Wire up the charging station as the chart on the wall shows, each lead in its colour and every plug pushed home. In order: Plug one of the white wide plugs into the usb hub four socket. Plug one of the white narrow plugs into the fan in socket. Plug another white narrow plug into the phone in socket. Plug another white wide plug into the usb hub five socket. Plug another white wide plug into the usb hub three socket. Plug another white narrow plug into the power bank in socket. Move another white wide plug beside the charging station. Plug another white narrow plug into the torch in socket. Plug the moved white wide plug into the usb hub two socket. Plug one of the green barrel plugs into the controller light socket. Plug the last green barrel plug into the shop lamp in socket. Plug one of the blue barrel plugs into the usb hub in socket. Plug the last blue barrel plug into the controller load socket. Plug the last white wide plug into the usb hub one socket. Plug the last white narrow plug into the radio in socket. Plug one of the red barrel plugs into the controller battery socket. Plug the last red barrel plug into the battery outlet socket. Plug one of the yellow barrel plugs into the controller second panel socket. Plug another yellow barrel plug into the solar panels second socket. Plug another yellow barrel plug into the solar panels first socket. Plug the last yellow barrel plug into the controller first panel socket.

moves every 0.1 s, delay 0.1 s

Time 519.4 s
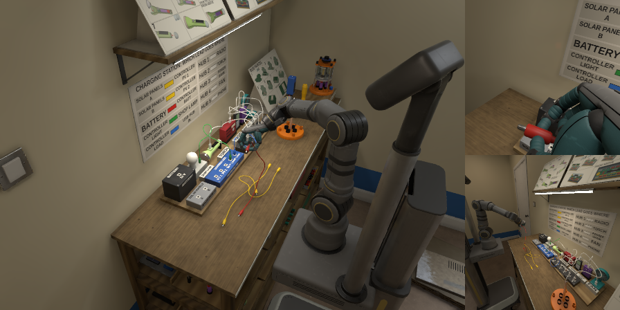C536 R512667492476584451406493534001t514528591i516545592m506538552e576609439

R491520528522504492500
R491519528522504492500
R491519528522505492500
R491519529522505492500
R491519528522504492500
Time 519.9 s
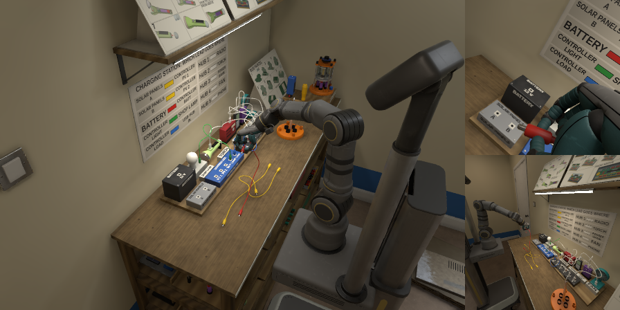C536 R508675505485597480407493537001t514528591i516545592m506538552e573609440

R490518528522504492500
R491517528522504491500
R491516528522504491500
R491515528522504491500
R491514528522504491500
